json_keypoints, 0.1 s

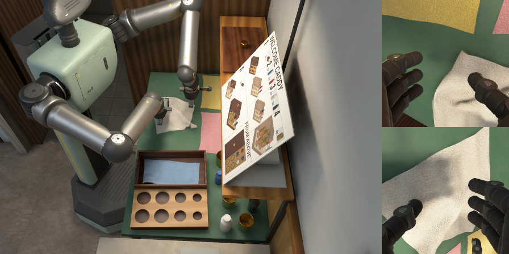R 315 167 871, -21 50 -84, -32 78 54, 56, tips 0 -38 145, 23 36 146, 0 36 147, -23 35 147. L 399 319 876, -19 41 -89, 36 -82 -45, 55, tips 0 37 145, 23 -35 147, 0 -35 147, -23 -36 146. Base. Camera 908 -696 2065, -28 55 -78, 89 45 0
{"right": {"points": [340.2, 107.3, 971.8, 327.1, 137.9, 850.5, 303.2, 196.7, 891.3], "thumb": [0.0, -37.7, 145.3], "index": [23.0, 35.6, 146.4], "middle": [0.0, 35.5, 146.7], "ring": [-23.0, 35.4, 146.7]}, "left": {"points": [421.6, 269.1, 983.4, 412.5, 288.1, 859.4, 385.8, 349.2, 893.4], "thumb": [0.0, 37.1, 144.8], "index": [23.0, -35.3, 146.6], "middle": [0.0, -35.5, 146.7], "ring": [-23.0, -35.5, 146.4]}, "base": [0.0, 0.0, 0.000]}

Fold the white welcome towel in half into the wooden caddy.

{"right": {"points": [346.0, 102.5, 962.7, 333.7, 129.7, 840.5, 308.4, 189.0, 879.5], "thumb": [0.0, -37.1, 145.2], "index": [23.0, 35.5, 146.0], "middle": [0.0, 35.4, 146.4], "ring": [-23.0, 36.1, 146.7]}, "left": {"points": [412.0, 275.6, 968.5, 401.3, 298.6, 845.4, 374.9, 358.7, 881.7], "thumb": [0.0, 36.7, 144.7], "index": [23.0, -35.5, 146.5], "middle": [0.0, -35.6, 146.6], "ring": [-23.0, -35.8, 146.3]}}
